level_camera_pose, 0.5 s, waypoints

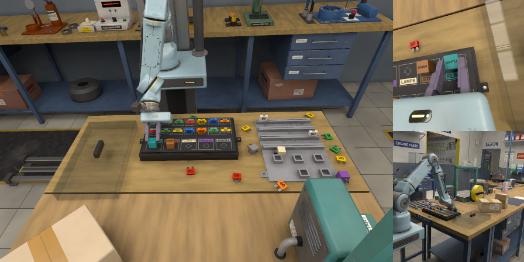R -189 554 603, -2 61 -79, -100 0 2, 25. Base. Camera 1485, -3 66 75, 100 5 0
R453639401498561421400500502025 B500500500

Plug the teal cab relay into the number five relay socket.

R453643400498562421400500502015
